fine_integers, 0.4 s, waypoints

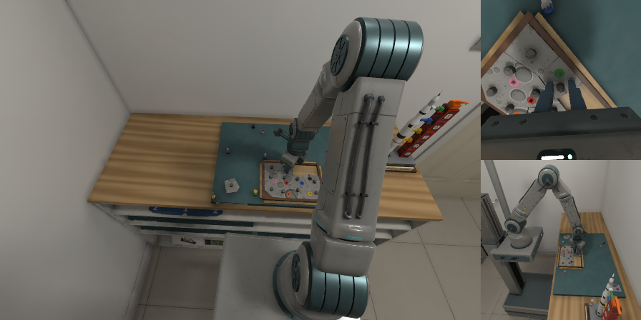R 473 10 46, 0 1 -100, 83 -56 -1, 24. Base. Camera -4 157 756, 57 6 -82, 10 -99 0
47320,991,4617,-27682,-14686,15,2383,0,0,0

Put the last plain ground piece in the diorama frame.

47325,1050,5817,-27674,-14671,1,2383,2,0,0
